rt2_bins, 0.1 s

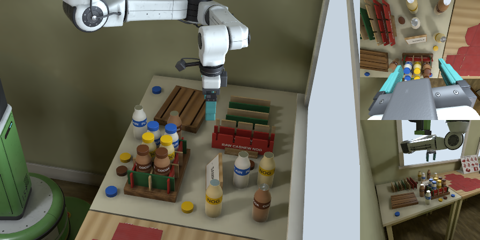R 701 -174 1135, 0 0 -100, 0 -100 0, 94. Base. Camera 627 -1356 2029, -1 78 -63, 100 1 0

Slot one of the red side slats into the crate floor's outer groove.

0 131 131 124 128 128 126 109 128 128 128
